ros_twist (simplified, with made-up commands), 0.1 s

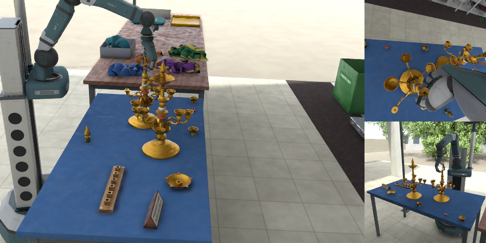R 543 -87 322, -29 52 -81, 41 -69 -59, 23, tips 17 28 123, 21 65 125, 4 68 125. Base. Camera 260 -2044 931, 22 88 -42, 97 -22 4

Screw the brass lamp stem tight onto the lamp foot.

twist: {linear: {x: 0.001, y: -0.006, z: 0.000}, angular: {x: 0.01, y: 0.01, z: -2.10}}
gripper: {position: 0.009}
thumb: {thumb_x: -0.003, thumb_y: -0.023, thumb_z: 0.005}
index: {index_x: 0.000, index_y: 0.013, index_z: 0.005}
middle: {middle_x: 0.000, middle_y: 0.000, middle_z: 0.000}
cmd_vel: {linear: {x: 0.000, y: 0.000}, angular: {z: 0.00}}
